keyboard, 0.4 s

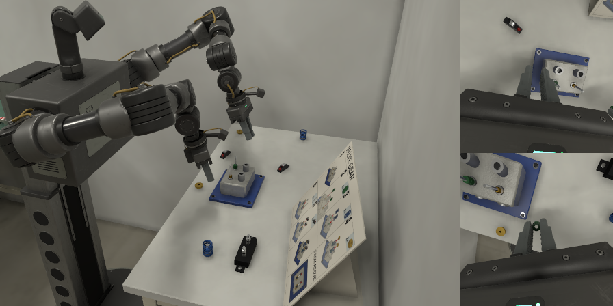R -65 705 1076, 27 96 6, 22 0 -98, 14. L 67 663 1271, 34 93 -12, -34 0 -94, 16. Base. Camera 830, 0 50 87, 100 0 0

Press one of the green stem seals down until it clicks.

R> d50 r19 w64 x14 L> d58 r12 w71 k1 q7 l2 z27
